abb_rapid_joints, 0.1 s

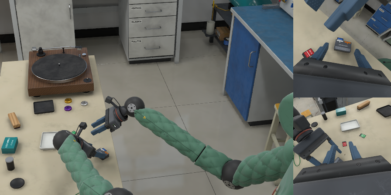R joints 35 18 -8 80 -130 63 -35, 1020 -276 915, 68 49 -55, 61 -80 4, 42. L joints 65 -7 -57 28 -84 71 -84, 980 -233 839, -15 -73 -66, -98 21 0, 82. Torso joints 735. Camera -21 914 2109, 46 -70 -55, -83 -56 2
T_ROB_R: MoveAbsJ [34.6,17.9,-8.2,80.2,-130.3,62.7,-34.9], vmax, fine, tool0;
T_ROB_R: g_MoveTo 41.7;
T_ROB_L: MoveAbsJ [64.8,-6.9,-57.3,28.1,-84.0,71.1,-83.5], vmax, fine, tool0;
T_ROB_L: g_MoveTo 82.0;
Set_torso [734.8];

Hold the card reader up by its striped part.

T_ROB_R: MoveAbsJ [34.6,17.9,-8.2,80.3,-130.3,62.7,-34.8], vmax, fine, tool0;
T_ROB_L: MoveAbsJ [64.3,-7.0,-57.8,28.5,-84.4,70.5,-83.4], vmax, fine, tool0;
T_ROB_L: g_MoveTo 78.0;
